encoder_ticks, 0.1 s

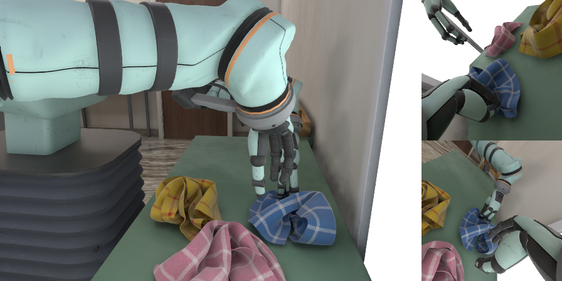R joints 55 77 -45 101 124 -68 -16, 505 -265 118, 0 0 -100, 43 90 0, 40, tips 13 13 104, 18 66 105, 3 66 105. L joints 65 8 -40 64 84 -80 -8, 536 -101 22, 0 0 -100, -19 98 0, 0, tips 11 -38 102, 18 -43 103, 3 -47 103. Torso joints 225. Base. Camera 489 -668 297, -15 95 -29, 99 15 -1
2678,2920,1533,3198,3458,1274,1864,40,13,13,104,18,66,105,3,66,105,2789,2142,1589,2780,3004,1135,1958,0,11,-38,102,18,-43,103,3,-47,103,225,0,0,2048

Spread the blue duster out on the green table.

2678,2920,1533,3198,3458,1274,1864,40,12,12,104,17,66,105,3,65,105,2763,2178,1583,2862,2972,1127,2054,0,17,-62,87,16,-28,95,4,-39,100,226,0,0,2048
